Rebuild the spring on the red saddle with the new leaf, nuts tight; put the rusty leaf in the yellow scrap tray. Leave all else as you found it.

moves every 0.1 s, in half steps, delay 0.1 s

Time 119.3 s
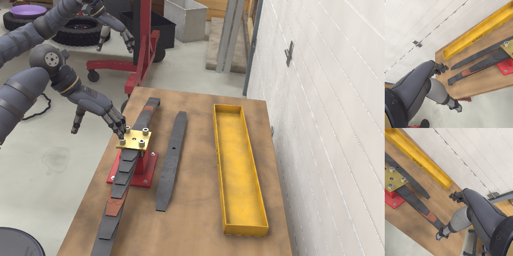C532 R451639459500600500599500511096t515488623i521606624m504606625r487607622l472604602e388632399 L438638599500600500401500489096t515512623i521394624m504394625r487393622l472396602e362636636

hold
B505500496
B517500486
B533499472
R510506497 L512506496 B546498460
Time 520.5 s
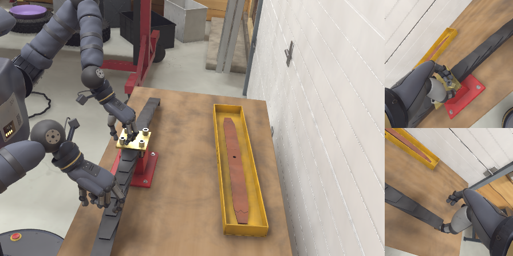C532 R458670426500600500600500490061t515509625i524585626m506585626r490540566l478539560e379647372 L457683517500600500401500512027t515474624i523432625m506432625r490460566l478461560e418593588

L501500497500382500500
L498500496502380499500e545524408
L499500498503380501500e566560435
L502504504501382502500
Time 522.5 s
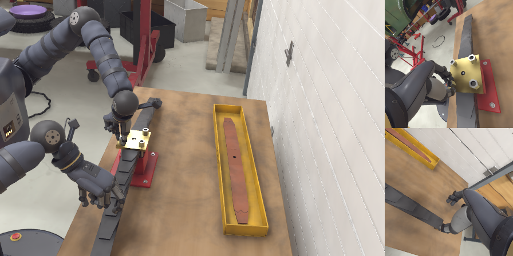C532 R458671425500600500599500490061t515509625i524585626m506585626r490540566l478539560e379647372 L457683516500600500537500407016t515470625i524439626m506439625r490460566l478461560e425597547

L500500500500512500500i500506500m500504501e509506513
L500500500500520500500i500500499m500504500e514510522
L500500500500534500500t500497500i500503499m500500499e517514529
L499500498500562500500t501489498i499506498m500503498r500500498l501499498
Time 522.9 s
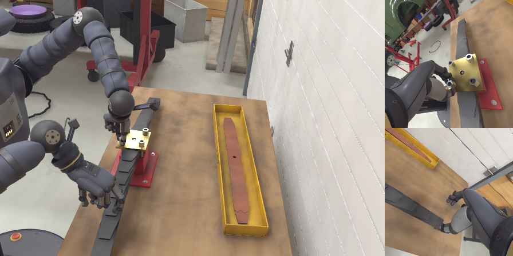C532 R458671425500600500599500490061t515509625i524585626m506585626r490540566l478539560e379647372 L457683516500600500522500403015t515471625i524440626m506441625r490460566l478461560e428599551

L499500498500592500500t502484495i498509497m500505497r500500497
L497500499500608500500t501485495i498510497m500506497l501499497e499492556
L498500501500612500500t502484495i498511496m500507497r500500497e517514583
L500500500498612501500t501484495i498513496m500508497r500500497l500500498
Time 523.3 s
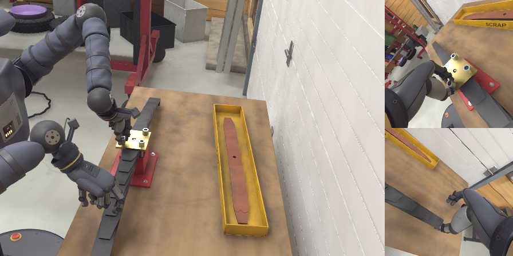C532 R458670425500600500600500490061t515509625i524585626m506585626r490540566l478539560e379647372 L457684516500600501442500418011t515467624i524440626m506441624r490460562l479460557e429599563

L500500500498610501500t501483494i497514495r500500497l500500498
L497500499499610498500t502482494r500500497l500500498
L497500499500612500500l500499498
L497500499500612500500i498513495r500499497l500499498e485532615
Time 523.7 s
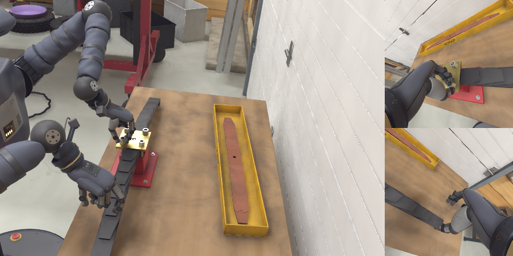C532 R458671425500600500600500490061t515509625i524585626m506585626r490540566l478539560e379647372 L457684517500600501403500476011t514467624i524440626m506441625r490460560l479460554e428601584

L497500499498610501500
L497500499498604501500r500499498l500499498e477546606
L497500499500596500500
L497500499500588500500
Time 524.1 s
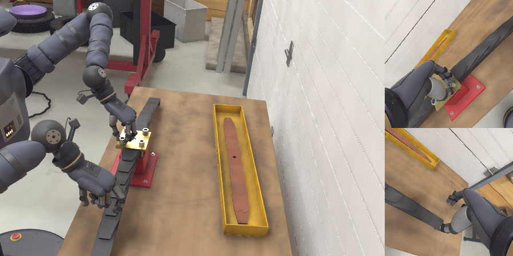C532 R458671425500600500599500490061t515509625i524585626m506585626r490540566l478539560e379647372 L457684517501600501413500550011t514467624i524440626m506441625r490459557l478458552e423610605

L497500499498582501500t504483494m499508496r499499499l500500499
L498500501499576503500
L497500499499574503500e514572531
L497500499499576503500e527594522
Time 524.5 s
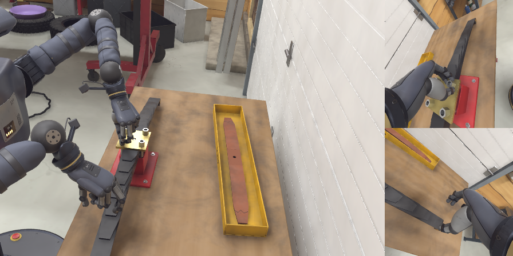C532 R458671425500600500599500490061t515509625i524585626m506585626r490540566l478539560e379647372 L457684516501600501454500589011t514467624i524441626m506442624r490458556l478458551e423622614

L498500501499580503500
L498500501501584502500
L498500501501594502500
L498500501501602502500
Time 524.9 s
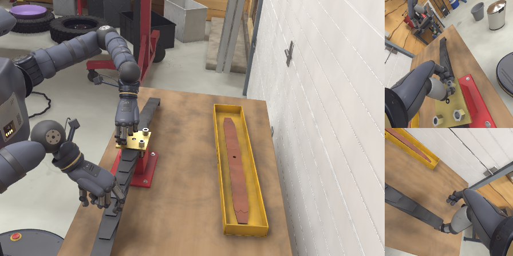C532 R458671425500600500599500490061t515509625i524585626m506585626r490540566l478539560e379647372 L457684516501600501515499599011t515467624i524440626m505442624r490458556l478458551e430636612

L498500501499608503500t503484495m500506498r500499499e552530429
L498500501501610502500t503485495i497512496m500505498
L498500501500612500500t503487496i497511496m500504498
L498500501500612500500t503488496e541506403
